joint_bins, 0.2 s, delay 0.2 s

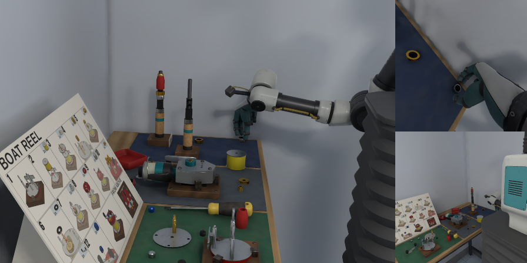R joints 13 14 85 -19 -80 63, 471 -420 829, 0 0 -100, 45 -89 0, 38, tips 15 20 124, 23 73 126, 6 73 125, -10 40 66, -22 39 59. Torso joints 396. Base. Camera 368 1145 1334, 15 -94 -31, -98 -17 4

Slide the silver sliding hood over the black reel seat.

128 128 126 128 129 129 100 128 128 128 128 128 128 128 128 128 128 128 128 128 128 128 128 128 128 128
